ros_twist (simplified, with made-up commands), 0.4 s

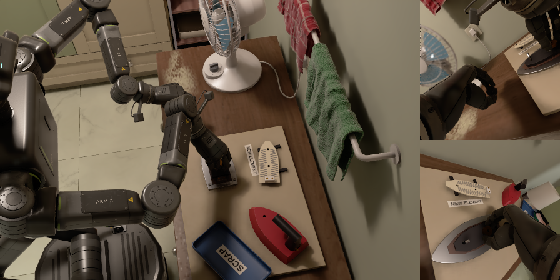R 519 -8 53, 0 0 -100, 65 -76 0, 22, tips 15 29 124, 24 66 125, 6 65 125, -10 40 65, -21 39 59. L 455 189 73, 37 1 -93, -93 -1 -37, 19, tips 15 -30 124, 24 -63 125, 6 -65 125, -10 -42 58, -22 -41 52. Camera 422 -836 1343, 6 58 -82, 98 -19 -6

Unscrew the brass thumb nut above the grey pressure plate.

right_twist: {linear: {x: 0.003, y: 0.000, z: 0.000}, angular: {x: -0.01, y: 0.01, z: 0.99}}
right_gripper: {position: 0.006}
right_thumb: {thumb_x: 0.000, thumb_y: 0.001, thumb_z: -0.003}
right_index: {index_x: 0.000, index_y: 0.000, index_z: 0.000}
right_middle: {middle_x: 0.000, middle_y: 0.000, middle_z: 0.000}
right_ring: {ring_x: 0.001, ring_y: -0.001, ring_z: -0.007}
right_little: {little_x: 0.000, little_y: 0.000, little_z: -0.004}
left_twist: {linear: {x: 0.000, y: -0.001, z: 0.000}, angular: {x: 0.00, y: 0.00, z: 0.00}}
left_gripper: {position: 0.005}
left_thumb: {thumb_x: 0.000, thumb_y: 0.000, thumb_z: 0.000}
left_index: {index_x: 0.000, index_y: 0.000, index_z: 0.000}
left_middle: {middle_x: 0.000, middle_y: 0.000, middle_z: 0.000}
left_ring: {ring_x: 0.000, ring_y: 0.000, ring_z: 0.000}
left_little: {little_x: 0.000, little_y: 0.000, little_z: 0.000}
